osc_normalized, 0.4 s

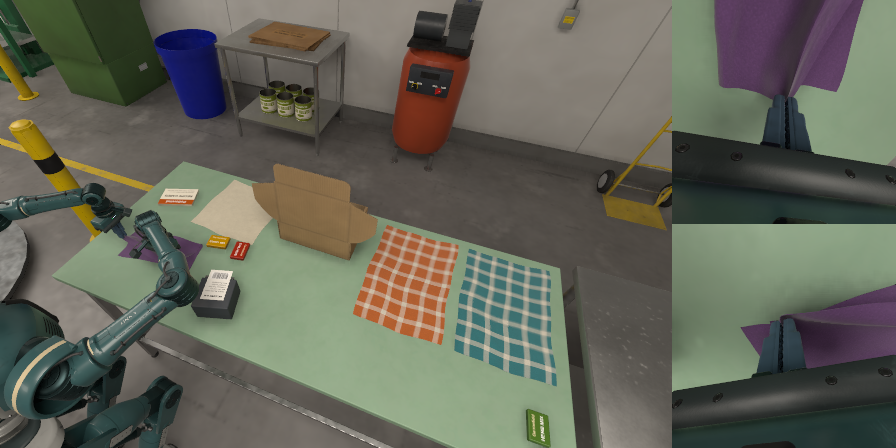R 491 -104 862, -1 0 -100, -4 100 0, 2. L 521 148 867, 0 0 -100, -100 -4 0, 2. Base. Camera 31 -903 1857, 64 23 -74, 36 -93 2

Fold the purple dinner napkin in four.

[0.130, -0.044, 0.139, -0.012, 0.000, 0.069, 0.91, 0.075, -0.021, 0.122, 0.007, 0.008, 0.058, 0.98, 0.000, 0.000, 0.000]
